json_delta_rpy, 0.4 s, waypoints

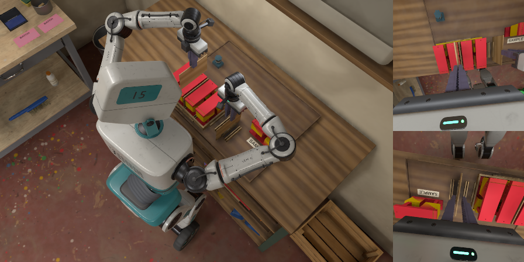R 400 -127 159, 0 -1 -100, 14 99 -1, 20. L 434 108 298, 0 0 -100, -14 -99 0, 3. Base. Camera -222 -484 1458, 33 29 -90, 64 -77 -2

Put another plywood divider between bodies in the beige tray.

{"right": {"position": {"x": 0.0, "y": -0.1, "z": 0.0}, "rotation": {"roll": 0.3, "pitch": -0.2, "yaw": 0.1}}, "left": {"position": {"x": 8.1, "y": 57.3, "z": -66.1}, "rotation": {"roll": 0.4, "pitch": 0.1, "yaw": 0.0}, "grip": 0.00}, "base": {"forward": 0.0, "left": -0.1, "turn_left": 0.0}}
